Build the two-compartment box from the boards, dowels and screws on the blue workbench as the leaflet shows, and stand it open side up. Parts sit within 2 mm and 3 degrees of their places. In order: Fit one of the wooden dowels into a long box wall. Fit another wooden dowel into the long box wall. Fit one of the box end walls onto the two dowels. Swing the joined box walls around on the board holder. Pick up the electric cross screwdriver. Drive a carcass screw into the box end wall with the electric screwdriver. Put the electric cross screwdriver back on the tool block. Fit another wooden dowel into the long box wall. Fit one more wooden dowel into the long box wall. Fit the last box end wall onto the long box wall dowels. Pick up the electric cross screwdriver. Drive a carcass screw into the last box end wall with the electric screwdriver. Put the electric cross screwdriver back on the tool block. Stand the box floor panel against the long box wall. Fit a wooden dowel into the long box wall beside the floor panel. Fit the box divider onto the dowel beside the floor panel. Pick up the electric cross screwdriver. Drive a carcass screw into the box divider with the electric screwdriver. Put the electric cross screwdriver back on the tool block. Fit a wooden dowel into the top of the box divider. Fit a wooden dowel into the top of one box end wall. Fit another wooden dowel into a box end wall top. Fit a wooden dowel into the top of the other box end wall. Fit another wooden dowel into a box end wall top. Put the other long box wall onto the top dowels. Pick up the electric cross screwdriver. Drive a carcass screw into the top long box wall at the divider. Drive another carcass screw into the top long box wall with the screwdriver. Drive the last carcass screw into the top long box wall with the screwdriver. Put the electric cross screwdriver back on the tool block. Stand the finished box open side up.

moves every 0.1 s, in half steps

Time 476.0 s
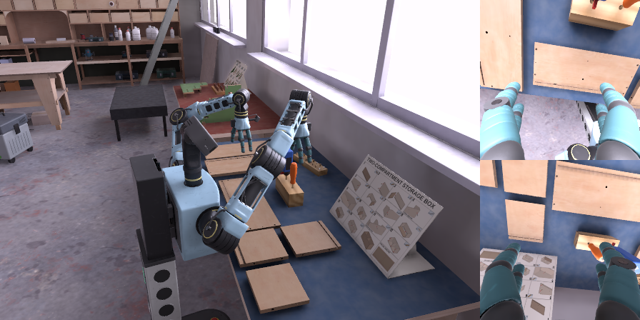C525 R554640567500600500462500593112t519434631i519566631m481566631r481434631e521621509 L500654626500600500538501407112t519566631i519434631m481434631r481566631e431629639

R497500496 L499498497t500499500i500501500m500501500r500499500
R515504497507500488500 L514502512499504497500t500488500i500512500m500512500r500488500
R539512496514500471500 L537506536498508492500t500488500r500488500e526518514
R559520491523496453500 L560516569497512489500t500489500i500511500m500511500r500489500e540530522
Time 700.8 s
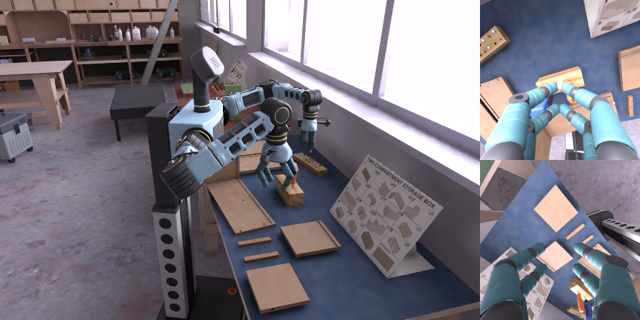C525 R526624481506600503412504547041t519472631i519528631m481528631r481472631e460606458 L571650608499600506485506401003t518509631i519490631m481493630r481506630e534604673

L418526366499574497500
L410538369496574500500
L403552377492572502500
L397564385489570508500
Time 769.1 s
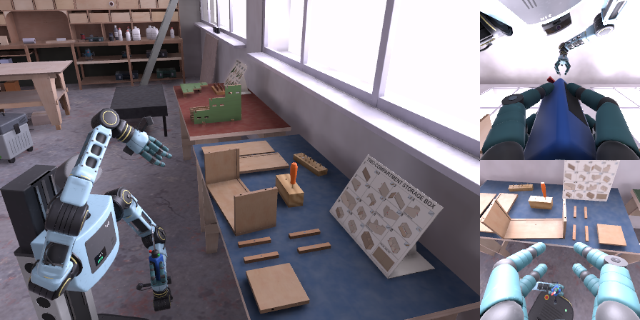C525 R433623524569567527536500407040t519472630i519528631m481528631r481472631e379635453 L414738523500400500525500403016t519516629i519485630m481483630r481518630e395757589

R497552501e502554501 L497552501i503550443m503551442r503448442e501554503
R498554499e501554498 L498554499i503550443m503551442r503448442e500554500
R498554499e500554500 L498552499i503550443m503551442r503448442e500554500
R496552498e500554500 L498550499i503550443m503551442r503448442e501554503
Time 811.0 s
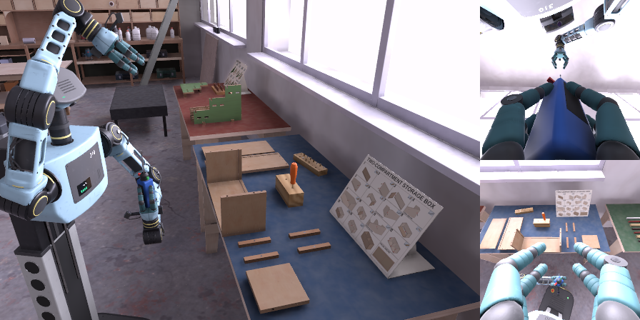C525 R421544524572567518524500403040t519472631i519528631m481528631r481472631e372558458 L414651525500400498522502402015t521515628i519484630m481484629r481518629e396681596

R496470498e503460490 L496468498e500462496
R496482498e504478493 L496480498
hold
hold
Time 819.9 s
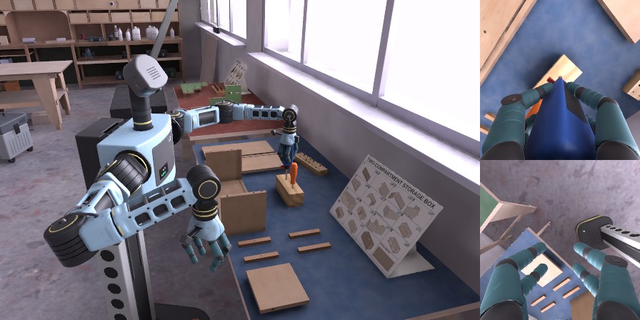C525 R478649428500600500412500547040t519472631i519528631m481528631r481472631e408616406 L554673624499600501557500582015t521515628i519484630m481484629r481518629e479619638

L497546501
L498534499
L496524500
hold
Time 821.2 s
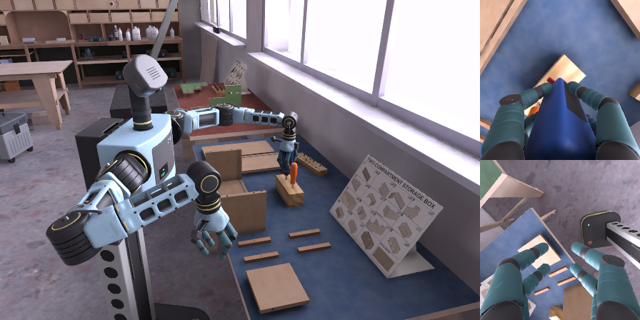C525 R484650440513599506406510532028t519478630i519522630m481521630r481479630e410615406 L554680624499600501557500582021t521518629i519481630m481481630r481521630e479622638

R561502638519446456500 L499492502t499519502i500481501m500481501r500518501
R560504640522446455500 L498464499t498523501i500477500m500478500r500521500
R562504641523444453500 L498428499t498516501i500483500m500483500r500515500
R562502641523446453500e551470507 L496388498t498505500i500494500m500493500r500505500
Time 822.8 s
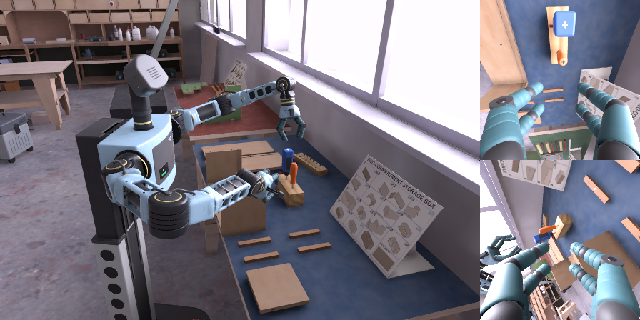C525 R525652525537550578462585464030t518477631i519523631m481523631r481477631e457612423 L554635598513597478598490515049t518533631i519467631m481467631r481533631e480611637

L476544352466550513500
R500498504 L458540368461548522500
L446528391458548527500
L446512418460552524500
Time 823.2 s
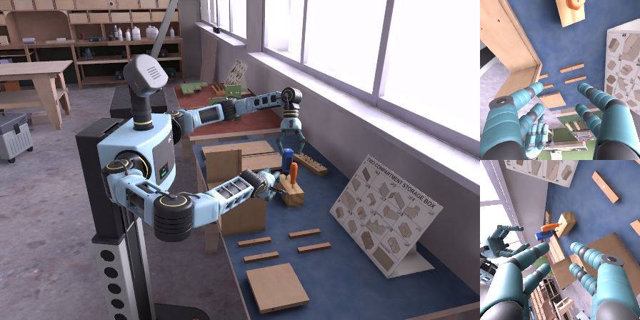C525 R526652527536547580465587464030t518477631i519523631m481523631r481477631e459615424 L548642575494591458599500487049t518533631i519467631m481467631r481533631e485615631

R497498501 L455500441463556518500
L473500458468556508500
L489504466475550500500
L496506477485534499500
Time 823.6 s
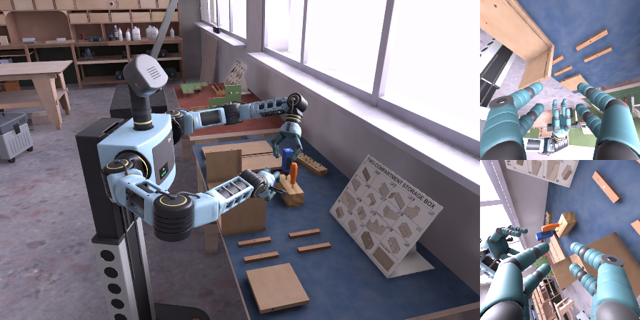C525 R526652527536547580465587464030t518477631i519523631m481523631r481477631e459614424 L543642566473581447590502457049t518533631i519467631m481467631r481533631e489618625

hold
hold
L496498498
hold
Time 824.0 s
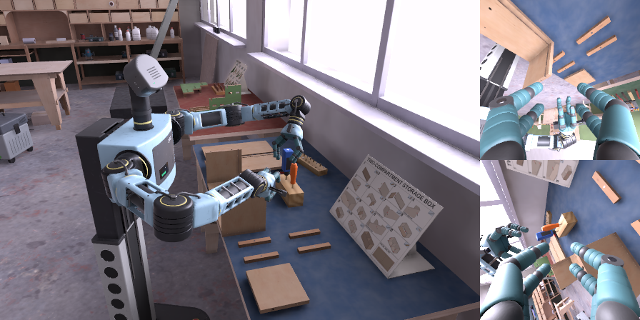C525 R526652527536547580465587464030t518477631i519523631m481523631r481477631e459614424 L543642565469579447586500450049t518533631i519467631m481467631r481533631e490618622

hold
B501502502
B502507508
L498500504498500499500 B505516517
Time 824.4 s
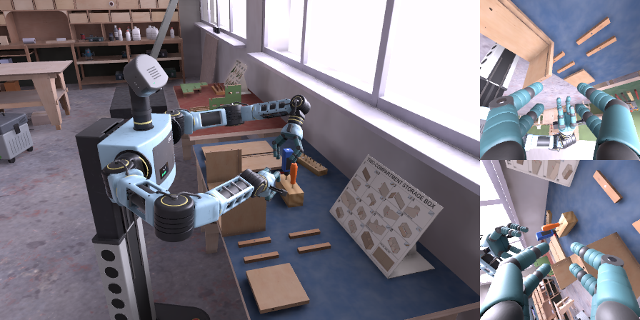C525 R527652528535547581466587464030t518477631i519523631m481523631r481477631e460615425 L543642566470579447587500451049t518533631i519467631m481467631r481533631e490618624

L498500508 B507525526
B510533534
B512541542
B513548550
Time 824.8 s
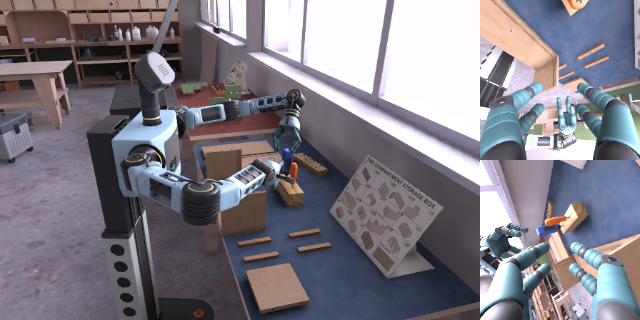C525 R532652553528547584469587461030t518477631i519523631m481523631r481477631e476614444 L545642592475579444591500459049t518533631i519467631m481467631r481533631e487618644

B514554556
B516558561
B517563565
B517566569
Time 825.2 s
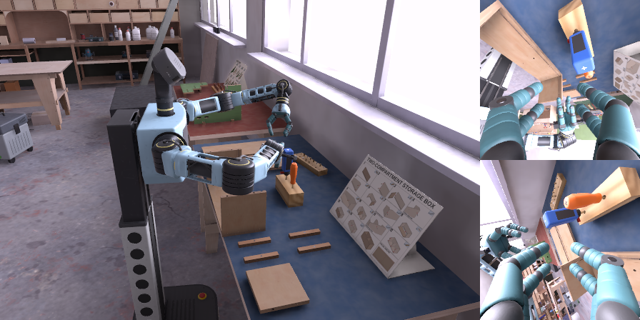C525 R536652598513547587476587456030t518477631i519523631m481523631r481477631e499614480 L542642638485579441597500475049t518533631i519467631m481467631r481533631e475618680

B517568570
B517568571
L494498499 B517567570
B516565568
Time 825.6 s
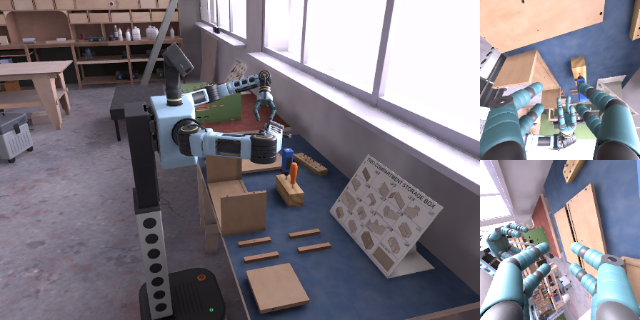C525 R532652645497547588485587453030t518477631i519523631m481523631r481477631e519614528 L530642686496579439600500493049t518533631i519467631m481467631r481533631e454618719

B516562564
B515558560
B514553555
B513546549
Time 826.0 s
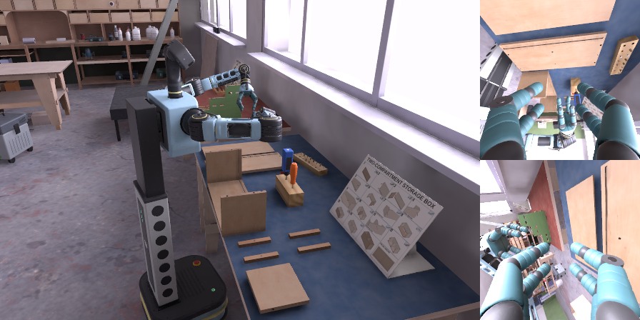C525 R519652692481548586494587451030t518477631i519523631m481523631r481477631e527614573 L509643732508579439599499512049t518533631i519467631m481467631r481533631e430618749

B512539541
B509531533
B507523524
B504515516
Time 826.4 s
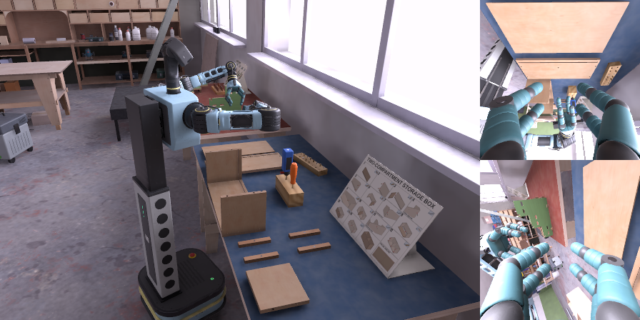C525 R507652719471548583499587450030t518477631i519523631m481523631r481477631e528615598 L493643757514579440597499523049t518533631i519467631m481467631r481533631e414618764

hold
hold
hold
hold
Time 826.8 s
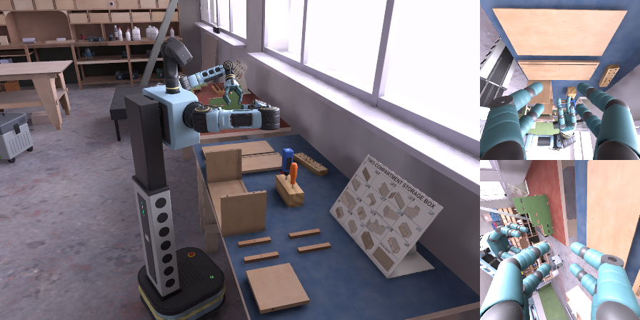C525 R504652722470547583500587450030t518477631i519523631m481523631r481477631e528615601 L490642761516579440597499525049t518533631i519467631m481467631r481533631e412618765

hold
hold
hold
hold
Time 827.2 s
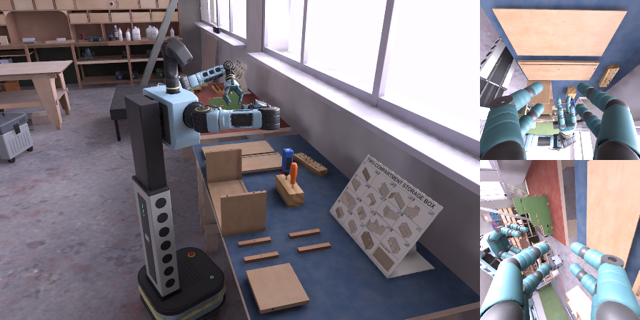C525 R504652723470547583500587450030t518477631i519523631m481523631r481477631e528614601 L490642761516579440597499525049t518533631i519467631m481467631r481533631e412618765

hold
R496526491502500496500 L499528497
R492558489505502496500 L498562499
R491596484507502492500 L498602499
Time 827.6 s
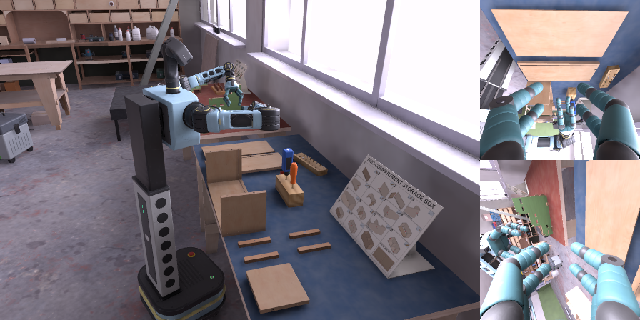C525 R504655722470547583501587451030t518477631i519523631m481523631r481477631e528616601 L490646761516579440597499525049t518533631i519467631m481467631r481533631e411620765

R488618480508502489500 L497626501
R486630476509502487500e503514520 L498640499
R484630475509502487500e502482547 L498646499e500536496
R487618477508502489500e500478555 L498644499e507554488
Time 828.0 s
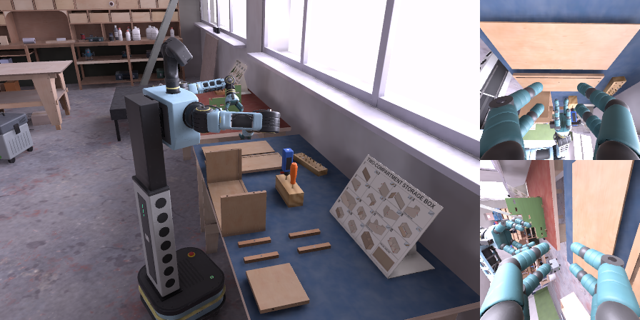C525 R503673719474545586505589455030t518477631i519523631m481523631r481477631e528619603 L490665761515579440597500524049t518533631i519467631m481467631r481533631e410628765

R494600478507504490500 L497640501502500501500
R495578484505504491500e499522522 L497626501
R496556486e498538508 L497608501
R496532491 L498582499
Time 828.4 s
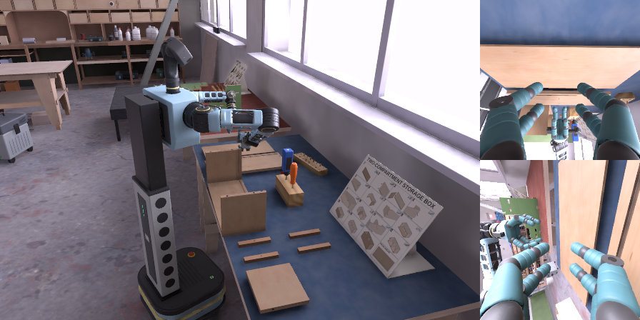C525 R502689717477542588509591459030t518477631i519523631m481523631r481477631e528620608 L490687761515578440597500524049t518533631i519467631m481467631r481533631e412636762

R497514494501500498500 L498560499
L496534498
L496516498
hold
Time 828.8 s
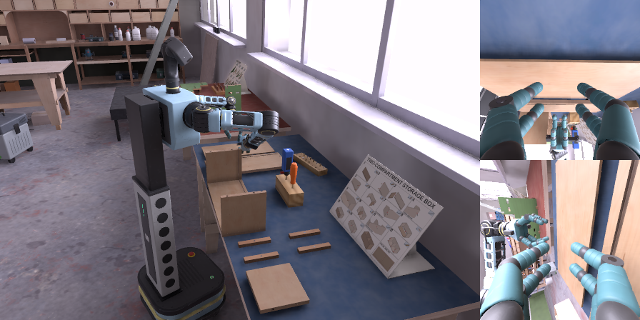C525 R501692716478542588510591459030t518477631i519523631m481523631r481477631e528622608 L490697761515579440597500524049t518533631i519467631m481467631r481533631e414639761

hold
L499498497
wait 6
R496498500
hold
hold
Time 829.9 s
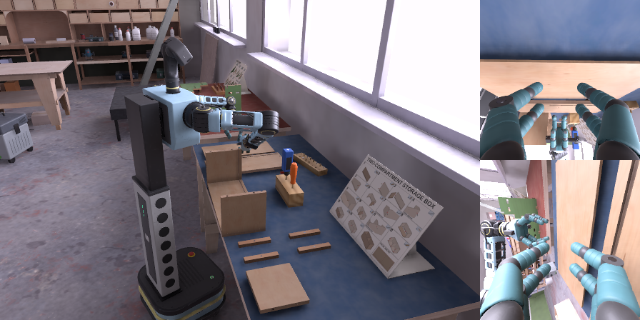C525 R501692716478542588510591459030t518477631i519523631m481523631r481477631e528622608 L490697761515579440597500524049t518533631i519467631m481467631r481533631e414639761

hold
R496500498 L497520496
L498540495
L497548494
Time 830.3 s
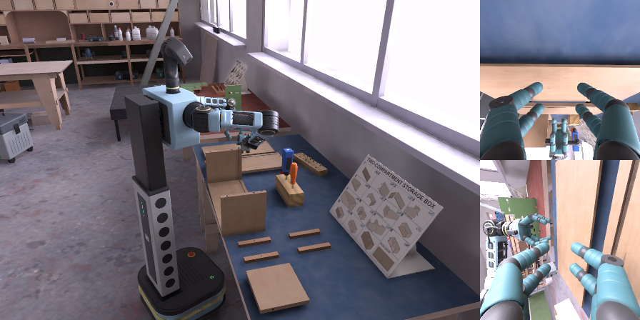C525 R501692716478542588510591459030t518477631i519523631m481523631r481477631e528622608 L490700761515579440597500524049t518533631i519467631m481467631r481533631e414640760

R496500498 L497542496
L497530496
L499522497
L497518501501498498500
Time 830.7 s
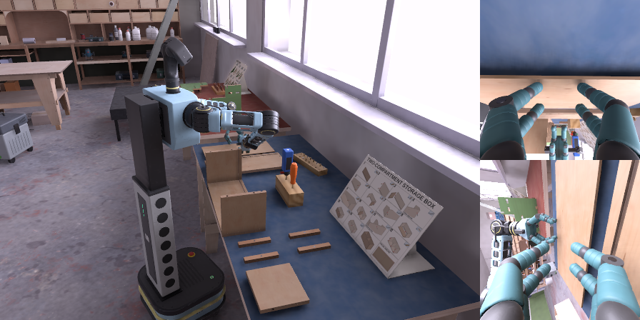C525 R501692716478542588510591459030t518477631i519523631m481523631r481477631e528622608 L490706761515579440597500524049t518533631i519467631m481467631r481533631e416642758

L496516503
R498500499 L496518503
L498518504
hold
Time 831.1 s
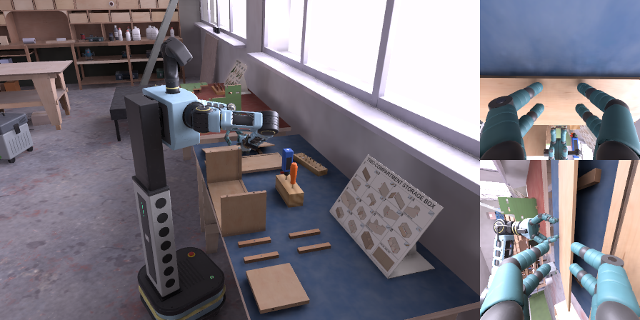C525 R501692716478542588510591459030t518477631i519523631m481523631r481477631e528622608 L490708761515579440597500525050t518533631i519467631m481467631r481533631e417643758

L497508501
hold
L496502498
Li500499501
hold
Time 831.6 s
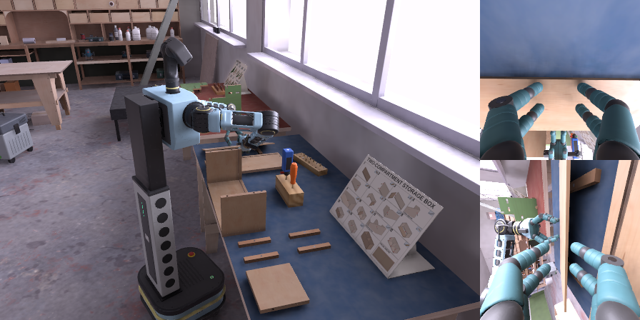C525 R501692716478542588510591459030t518477631i519523631m481523631r481477631e528622608 L490709762515579440597500525049t518533631i519467631m481467631r481533631e417643757

hold
R495518513506502501500
R495534527511502501500m500499500r500501500
R491544538512502502500t500509497i500487496m500486496r500514496
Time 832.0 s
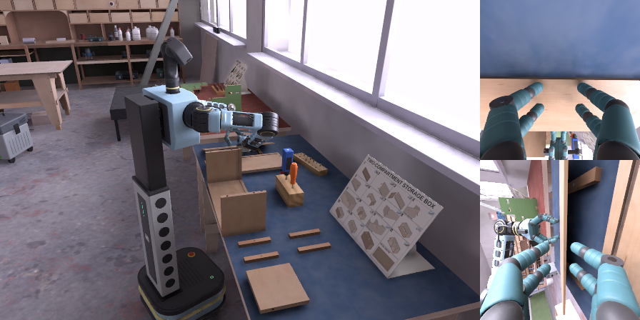C525 R501694718478540589510592461030t518477631i519523631m481523631r481477631e528625610 L490709762515579441597500525049t518533631i519468631m481467631r481533631e417643757

R490538543t500502500i500497500m500498500r500502500
R487530545t500512496i500482494m500482493r500518493
R486522547t500497502i500504502m500505502r500495502
R486520547t500496501m500506502r500494502 Li500498500
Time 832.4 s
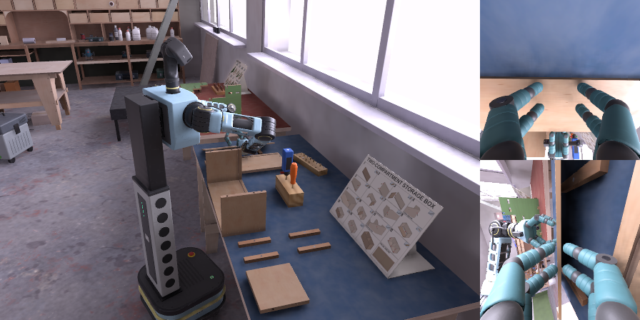C525 R499700725478536590509593465010t518486629i519512628m481511628r481489628e525632617 L490709762515579441597500525049t518533631i519467631m481467631r481533631e417643757

R488518548r500490503
R488516543r500495501
R489514537
R492508523
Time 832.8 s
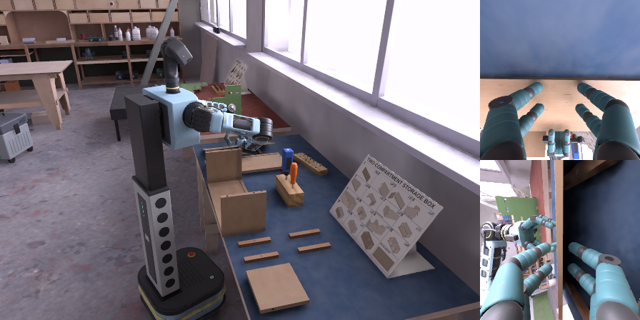C525 R497703733478536590509593465025t518479631i519520631m481520631r481480631e523636624 L490709762515579441597500525050t518533631i519467631m481467631r481533631e417643757

hold
Li500498501
hold
R498500499502500501500
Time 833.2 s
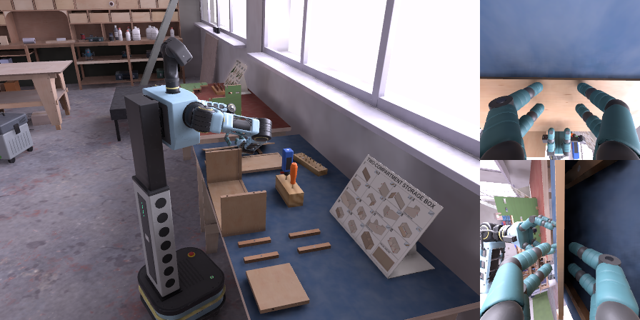C525 R497703734478537591509593465025t518479631i519520631m481520631r481479631e522636625 L490709762515579441597500525049t518533631i519467631m481467631r481533631e417643757

hold
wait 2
R499498497
hold
hold
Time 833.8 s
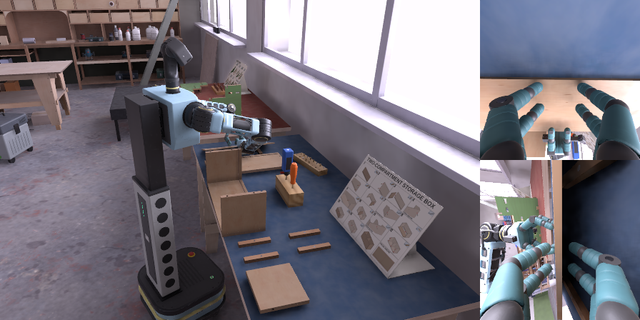C525 R497704734478536591509593465025t518479631i519520631m481520631r481479631e522637625 L490709762515579441597500525049t518533631i519467631m481467631r481533631e417643757

Rt500504500i500495500m500495500r500505500
Li500497500
Rt500504500i500495500m500495500r500505500
Rt500504500i500495500m500495500r500505500
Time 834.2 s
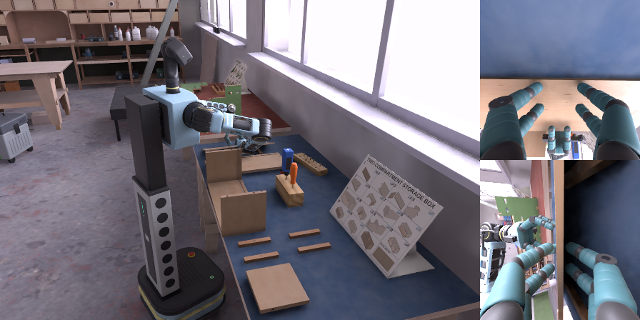C525 R497704734478536591509593465016t518484631i519516631m481515631r481484631e522637625 L490709762515579441597500525050t518533631i519467631m481467631r481533631e417643757

Rt500504500i500495500m500495500r500505500
Rt500504500i500495500m500495500r500505500 Li500497501
Rt500504500i500495500m500495500r500505500
Rt500504500i500495500m500495500r500505500
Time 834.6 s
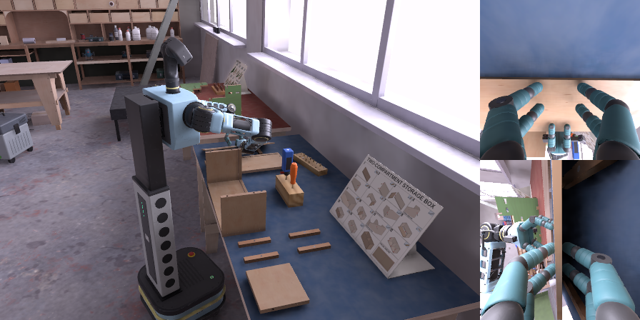C525 R497704734478536591509593465007t518488631i519511631m481511631r481489631e522637625 L490709762515579441597500525050t518533631i519467631m481467631r481533631e417643757

Rt500504500i500495500m500494500r500505500
Ri500499500m500499500r500500499
Rt500516491i500474484m500474484r500526484
Rt500531478i500455459m500455459r500545460
Rt500538464i500451435m500451435r500550437
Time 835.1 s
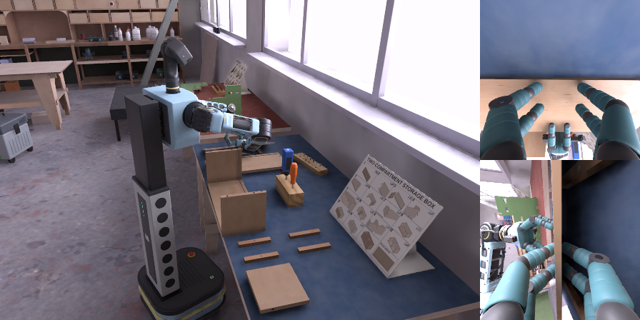C525 R497704735478536591509593465000t518492630i519507631m481507631r481492630e522637625 L490709762515579440597500525050t518533631i519467631m481467631r481533631e417643757

Rt500537466i500451437m500451436r500549438
Rt500536467r500548439
Rt500536468m500452437
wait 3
L497496496i500498500
L496474507
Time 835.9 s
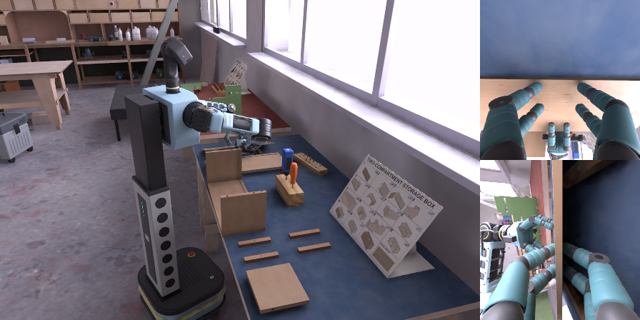C525 R497704735478536591509593465000t518493629i519507630m481507631r481493630e522637625 L490709762515579440597500525050t518533631i519467631m481467631r481533631e417643758

L494450515
R497496496e498522487 L494448515i500501500
Re493548467
Re486568454
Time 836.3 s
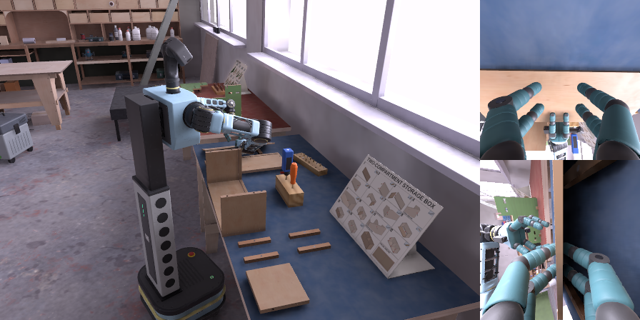C525 R497704734478536591509593465000t518493629i519507630m481507631r481493630e522639623 L489703764516579441597499525051t518533631i519465631m481467631r481533631e415641760

Re483566456
Re483552468
hold
R497494496e491522488 L497496496t500504500i500497500m500497500r500504500
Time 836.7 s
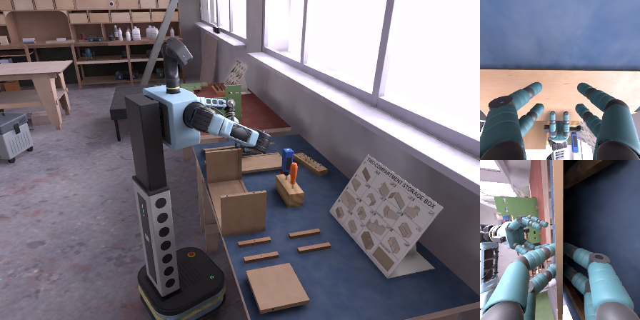C525 R497704734478536590509593465000t518493629i519507630m481507631r481493630e519649617 L489702765516579441597499525050t518533631i519466631m481467631r481533631e415641760

R497476496 L506466497503498504500t500505500i500496500m500495500r500505500
R497450496 L519426494507494508500
R500426496501500498500 L537392479513486514500r500503500
R503410495503500495500 L550378459519480519500
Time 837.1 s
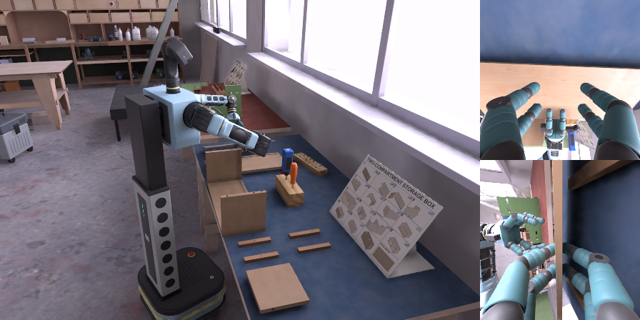C525 R497698734478537590509593464000t518493629i519507630m481507631r481493630e519650614 L492693764515581443596502528058t518537631i519463631m481463631r481537631e415637761

R518400492505498487500 L554376438523472521500
R534392487507496474500 L553376424525468521500
R554380480509494462500 L543380416530464516500
R569370469511494451500e538400464 L533384413529460514500
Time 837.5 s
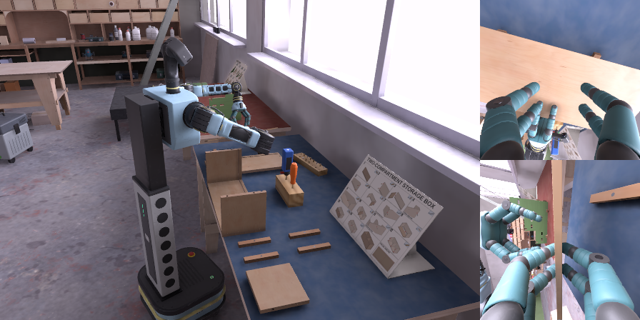C525 R502682733481537591521592467000t518493629i519507631m481507631r481493630e523644609 L501674754513590458589508544059t518538631i519463631m481462631r481538631e418627762

R578364458511496447500 L520396417529460509500
R579364447509498446500 L510410423525462504500
R578370436509502450500t501536469i500452437m500452436r500548440 L502430437520470502500
R578376424511504456500 L499450452513476500500
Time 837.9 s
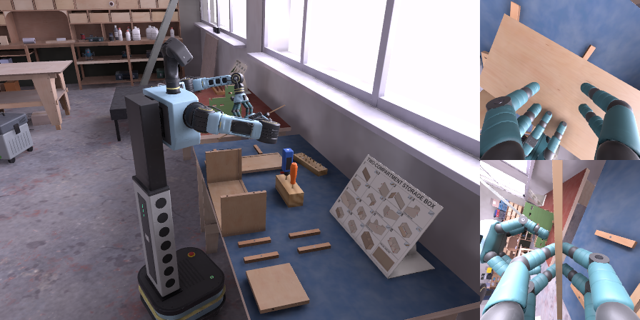C525 R516660725491537592547583471000t518493629i519507631m481507631r481493630e527627599 L504658742517596477577502563059t518538631i519463631m481462631r481538631e419619763

R576386411511508463500 L498470470507486499500
R573394399512512470500e475440391 Le505494498
R562400390511514479500 L497494494
R546404391508514486500
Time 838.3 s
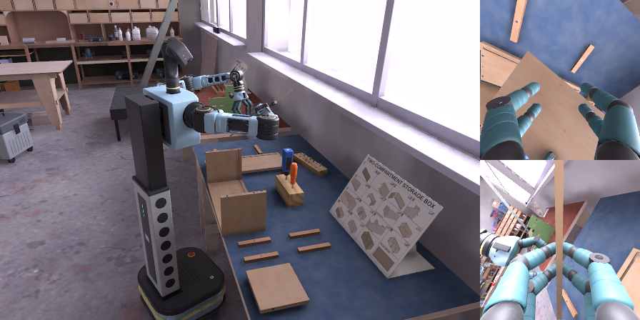C525 R528642710503533594561574472000t519493629i519507631m481507630r481493630e524617581 L504655739518596481573500568059t518538631i519463631m481462631r481538631e419617762

R515406422493508483500 L496498498500500500500
R483408464478498474500
R463418496461490463500
R459430512452488454500t499535470i500452436
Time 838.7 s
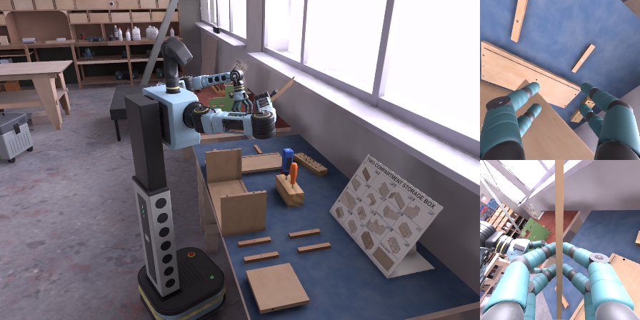C525 R529628700510540591569563465000t519493629i519507631m481507630r481493630e520610574 L504655738518597481573500568059t518538631i519463631m481462631r481538631e419617762

R466444511450490450500e513428564
R477452504448492449500 L496500500e502496501
R488460493448494449500
R492464485445494450500
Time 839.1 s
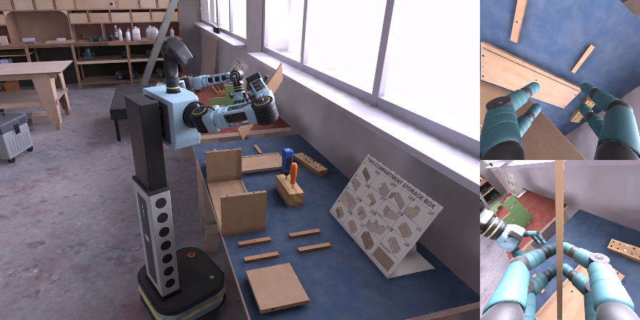C525 R525621701519561577584529455000t519493629i519507631m481507630r481493630e522598583 L504655739518596481573500568059t518538631i519463631m481462631r481538631e419617762

R497472480443492453500
R499478477442490457500
R500488470438486464500
R500496466436480472500
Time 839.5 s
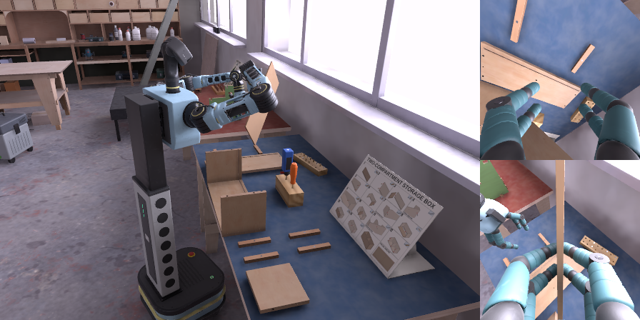C525 R526618697533577555590493456000t519493629i519507631m481507630r481493630e521589592 L504655739518596481573500568059t518538631i519463631m481462631r481538631e419616762

R496508461434474482500
R494518460435468494500
R491528459438462505500
R488534459441458516500e500498534
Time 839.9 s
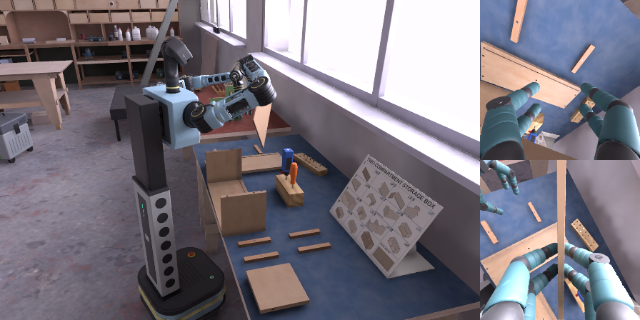C525 R526620691532589533593475474000t519493629i519507631m481507630r481493630e520585599 L504655739518596481573500568059t518538631i519463631m481462631r481538631e419616762

R485536460448454524500e499500527
R483538461453452531500e503508524
R483532464461456534500e506512522
R483530468467460532500
